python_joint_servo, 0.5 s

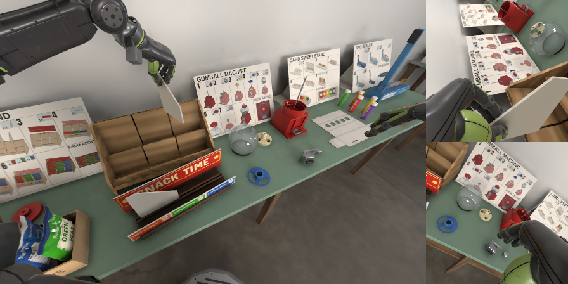R joints 111 85 -77 120 -77 81 -169, 378 -323 337, 0 1 -100, 89 46 0, 96, tips 15 -12 123, 21 106 124, 4 106 125, -13 107 122, -28 104 102. L joints 120 50 -102 89 95 -64 -16, 574 250 346, 25 29 -92, -65 75 6, 0, tips 16 -38 124, 22 -53 126, 4 -52 124, -12 -49 122, -28 -49 109. Torso joints 460. Base. Head 9 45. Camera 103 12 582, 70 11 -71, 16 -99 0
right.servo_j([1.934, 1.490, -1.343, 2.088, -1.346, 1.418, -2.942])
right.gripper.move(0.096)
right.move_thumb(0.015, -0.012, 0.123)
right.move_index(0.021, 0.106, 0.124)
right.move_middle(0.004, 0.106, 0.125)
right.move_ring(-0.013, 0.107, 0.122)
right.move_little(-0.028, 0.104, 0.102)
left.servo_j([2.089, 0.870, -1.772, 1.561, 1.664, -1.120, -0.276])
left.gripper.move(0.000)
left.move_thumb(0.016, -0.038, 0.124)
left.move_index(0.022, -0.053, 0.126)
left.move_middle(0.004, -0.052, 0.124)
left.move_ring(-0.012, -0.049, 0.122)
left.move_little(-0.028, -0.049, 0.109)
torso.move(0.460)
base.move(0.000, 0.000, 0.000)
head.move(0.158, 0.787)

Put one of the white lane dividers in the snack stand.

right.servo_j([1.934, 1.492, -1.343, 2.091, -1.346, 1.417, -2.942])
left.servo_j([1.994, 0.838, -1.700, 1.294, 1.880, -1.122, -0.743])
left.move_thumb(0.017, -0.054, 0.119)
left.move_index(0.020, -0.042, 0.122)
left.move_middle(0.004, -0.050, 0.123)
left.move_ring(-0.012, -0.045, 0.120)
left.move_little(-0.028, -0.050, 0.109)
